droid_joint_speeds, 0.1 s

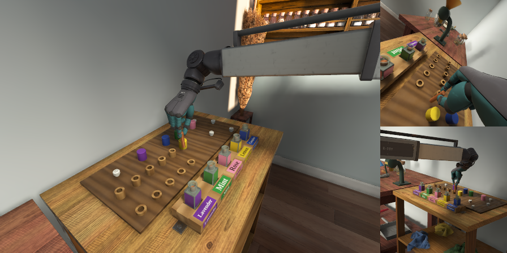R joints 8 83 265 38 -84 -95, 784 17 89, 1 1 -100, 13 99 1, 0, tips 16 41 121, 16 64 122, 6 34 78, -8 28 67, -16 30 58. Torso joints 684. Camera 498 428 367, 47 -75 -46, -85 -52 -2

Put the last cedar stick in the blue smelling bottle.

[0.22, 0.10, -0.071, -0.08, -0.54, -0.43, 1.00, 0.000, 0.000, 0.000, 0.000, 0.000, 0.000, 0.000, 0.000, 0.000, 0.000, 0.000, 0.000, 0.000, 0.000, 0.000, 0.000]
